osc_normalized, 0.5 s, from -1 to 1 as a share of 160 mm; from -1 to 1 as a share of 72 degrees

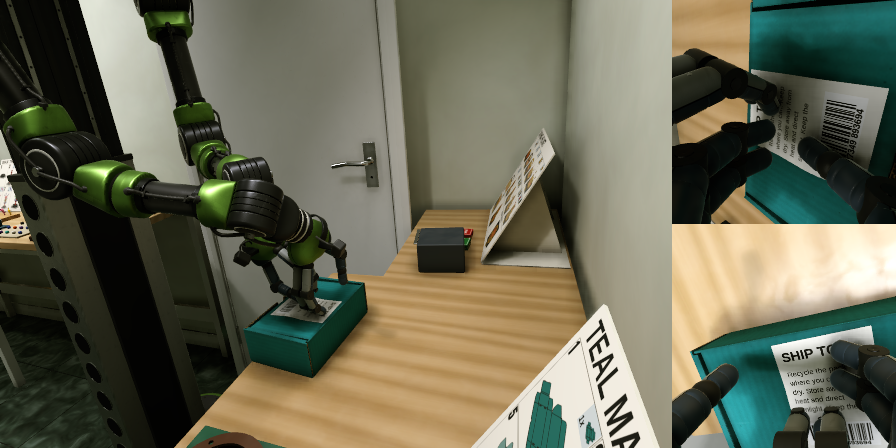R 577 10 896, 9 23 -97, -17 -96 -24, 66, tips 0 -42 145, 12 42 147, -12 41 147. L 527 -5 898, 62 -1 -78, -78 0 -62, 17, tips 0 19 146, 12 -15 147, -12 -15 147. Base. Camera 952 -551 1247, -49 81 -31, 87 48 -13

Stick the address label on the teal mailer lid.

[0.000, 0.000, 0.000, 0.000, 0.000, 0.000, -0.26, 0.000, 0.000, 0.000, 0.000, -0.009, -0.009, 0.000, 0.000, 0.000, 0.016, 0.001, -0.026, 0.000, 0.000, 0.000, 0.71, 0.000, -0.005, 0.003, 0.000, 0.000, 0.000, 0.000, 0.000, 0.000, 0.000, 0.000, 0.000]
